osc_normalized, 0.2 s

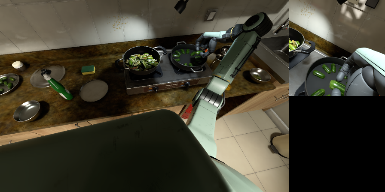R 497 545 1093, -26 6 -96, -3 100 8, 9, tips 22 36 129, 24 74 131, 8 54 75, -14 52 67. Base. Head 76 58. Camera 47 67 1526, 13 52 -85, 97 -24 0

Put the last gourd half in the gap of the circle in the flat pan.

[-0.172, 0.138, -0.130, -0.055, -0.012, 0.312, 1.00, 0.003, 0.013, -0.007, 0.002, -0.009, -0.006, 0.000, 0.000, 0.000, 0.000, 0.000, 0.000, 0.000, 0.000, 0.000, 0.000, 0.000]
